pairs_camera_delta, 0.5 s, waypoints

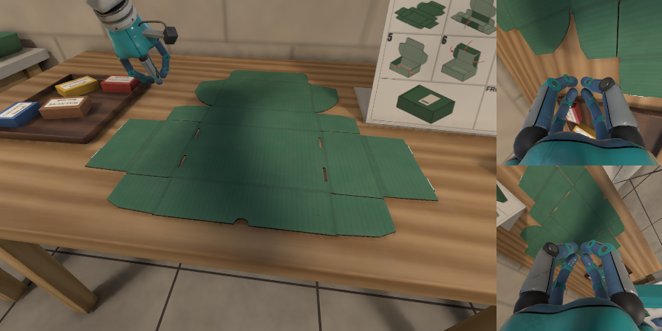R 48 -258 197, 0 75 67, -99 -8 9, 12, tips 0 -13 123, 12 0 123, 0 13 123, -12 0 123. L -201 -196 524, 12 41 90, 46 78 -42, 12, tips 0 12 124, 12 0 123, 0 -13 123, -13 0 124. Base. Head 7 42. Camera 1050, 0 -74 -67

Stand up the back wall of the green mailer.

R: position x=+0 y=+0 z=+0 grip=-1 thumb thumb_x=+0 thumb_y=+0 thumb_z=+0 index index_x=+0 index_y=+0 index_z=+0 middle middle_x=+0 middle_y=+0 middle_z=+0 ring ring_x=+0 ring_y=+0 ring_z=+0 | L: position x=-12 y=+3 z=-18 rotation rx=-6.9 ry=-9.7 rz=-7.5 grip=-1 thumb thumb_x=+0 thumb_y=+0 thumb_z=+0 index index_x=+1 index_y=+0 index_z=+0 middle middle_x=+0 middle_y=+1 middle_z=+0 ring ring_x=+0 ring_y=+0 ring_z=+0 | base forward=+0 left=+0 turn_left=+0.0
